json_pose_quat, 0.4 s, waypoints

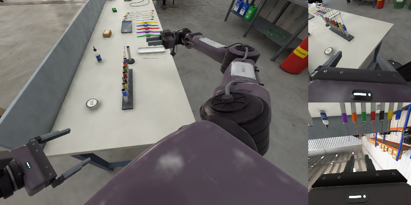R 577 -486 233, 50 86 1, -86 50 0, 32. L 358 44 168, 12 -82 -56, -97 1 -23, 110. Camera 107 -54 550, 42 -42 -81, -71 -71 0
{"right": {"position": [0.577, -0.486, 0.233], "rotation": [0.616, -0.351, 0.609, 0.354], "gripper": 0.032}, "left": {"position": [0.358, 0.044, 0.168], "rotation": [0.256, 0.582, -0.664, 0.394], "gripper": 0.110}}

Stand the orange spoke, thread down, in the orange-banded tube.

{"done": true}
